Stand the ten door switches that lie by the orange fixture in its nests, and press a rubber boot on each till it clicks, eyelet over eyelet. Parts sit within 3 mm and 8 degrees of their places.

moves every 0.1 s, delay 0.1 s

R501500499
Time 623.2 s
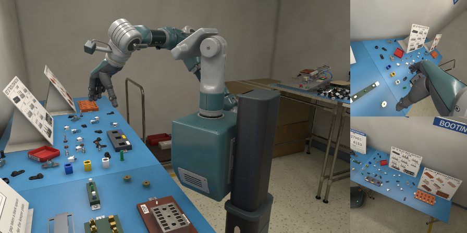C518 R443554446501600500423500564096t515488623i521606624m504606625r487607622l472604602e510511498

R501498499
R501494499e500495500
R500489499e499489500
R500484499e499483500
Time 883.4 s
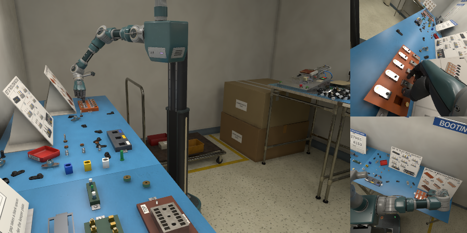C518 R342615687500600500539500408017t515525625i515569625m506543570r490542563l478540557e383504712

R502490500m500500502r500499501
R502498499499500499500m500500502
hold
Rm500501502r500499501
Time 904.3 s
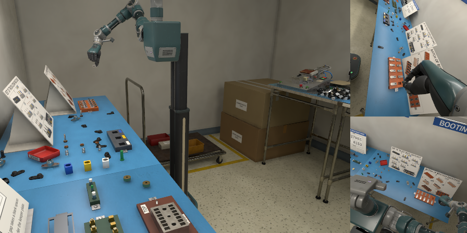C518 R361560717496600500484499401000t518541624i519553626m507545562r490543556l478542551e428459751

R500563516501487502500
R500563516500488501500
R499564516500488501500
R498563515501488501500
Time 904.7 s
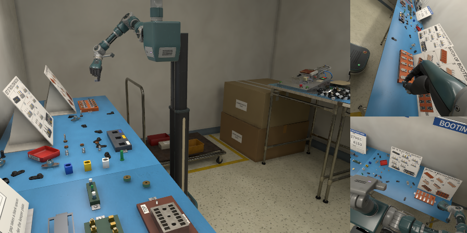C518 R360587724495600499503499400000t518541624i519553626m507545562r490543556l478542551e419481757

R499557514501489501500
R500549512500491501500
R500537509500493502500
R500527505501496501500
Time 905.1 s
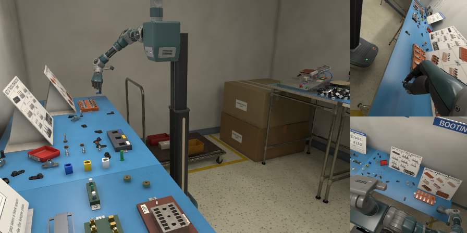C518 R359611730494600498518499402000t518541624i519553626m507545562r490543556l478542551e416507759

R501519502501498501500t503514495
R501515500
R501508500
hold
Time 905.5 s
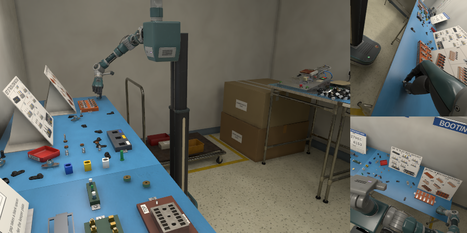C518 R359619731493600498521500402000t518541625i519553626m507545562r490543556l478542551e416519758

hold
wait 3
R501499500
hold
hold
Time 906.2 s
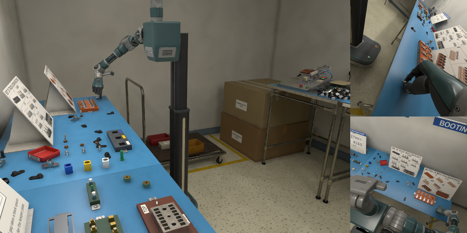C518 R359619731493600499521500402000t518541625i519553626m507545562r490543556l478542551e416519758

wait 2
R501502499
R501504499
R502504499
R502502500
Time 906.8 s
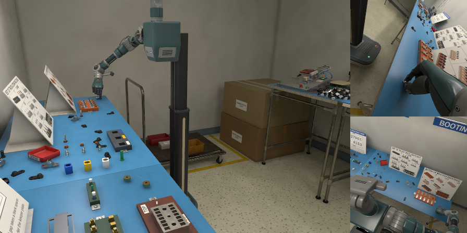C518 R358620731493600498521500402000t518541625i519553626m507545562r490543556l478542551e416521758

hold
R501499499
hold
hold
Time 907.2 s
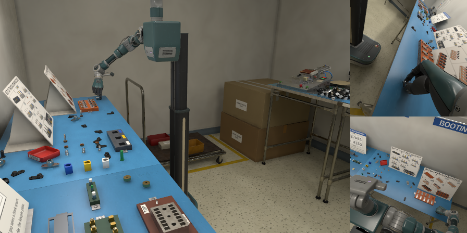C518 R358621731493600498521500402000t517541625i519553626m507545562r490543556l478542551e416521758

hold
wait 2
Rt502507497i500493497
Rt500501500i500499500
Rt500499500i500501500
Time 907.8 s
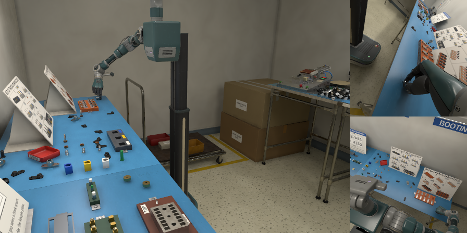C518 R358621731493600499521500402000t517541624i519553626m507545562r490543556l478542551e416521758

Rt500498500i500501500
Rt500498500i500502500
Rt500498500i500503500
Rt500492500i499508500m500499504r500498503l500499503
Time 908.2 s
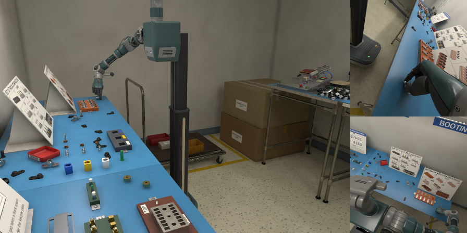C518 R358621731493600499521500402000t517538625i519555626m507545562r490543556l478542551e416521758

Rt499487500i498513500m500499506r500497504
Rt498486500i497513500m500500507r500498506l501498506
Rm500500506r500500504
R502499500m500500505r500500502l500500503
